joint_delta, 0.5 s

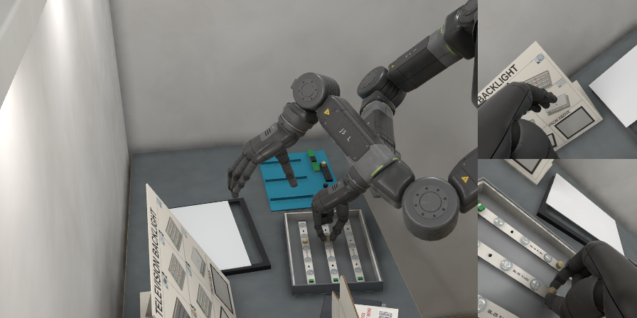R joints 41 31 -83 110 5 -83 85, 397 -77 826, 5 -2 -100, 100 -7 5, 0, tips 16 37 124, 16 57 125, 7 45 63, -10 43 56, -22 42 51. L joints 58 15 -47 94 26 -97 47, 553 64 1053, 0 0 -100, -100 0 0, 96, tips 15 12 123, 21 -106 124, 4 -106 125, -13 -107 122, -28 -104 102. Torso joints 383. Base. Camera 685 1439 1827, -5 -89 -46, -99 9 -5

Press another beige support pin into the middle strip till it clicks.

R491500495490494510503501t504529486i506471485m500500501r500500500l500500500 L501500500499500500499500 B500500500
